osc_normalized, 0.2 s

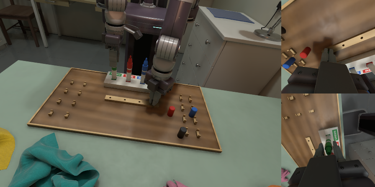R 378 -84 125, 0 -1 -100, -100 -1 0, 32. L 486 103 44, 0 -1 -100, -56 -83 1, 5. Base. Camera 941 51 465, -75 -1 -66, -12 99 12

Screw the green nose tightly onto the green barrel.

[0.000, -0.003, 0.008, 0.006, 0.013, 0.657, 0.31, 0.000, 0.000, 0.000, 0.000, 0.000, 0.000, 1.00, 0.000, 0.000, 0.000]
